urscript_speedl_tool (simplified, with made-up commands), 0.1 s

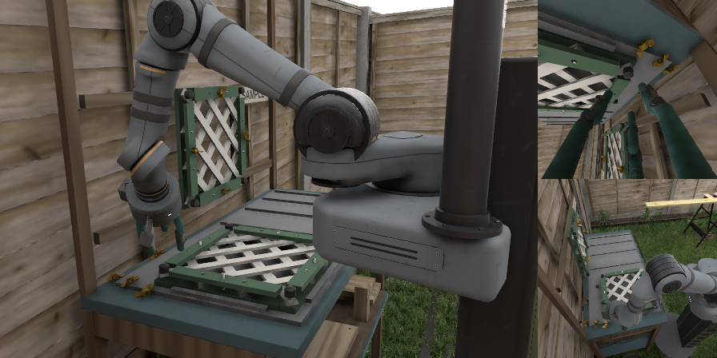R -238 360 970, -7 76 64, -76 38 -53, 59. Base. Camera 476, 0 22 98, 100 1 0

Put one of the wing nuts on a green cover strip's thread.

speedl(in_tool([-0.024, 0.168, -0.105, 0.27, -0.29, -0.57]), a=5)
rq_move(138)
set_base([0.000, 0.000, 0.00])
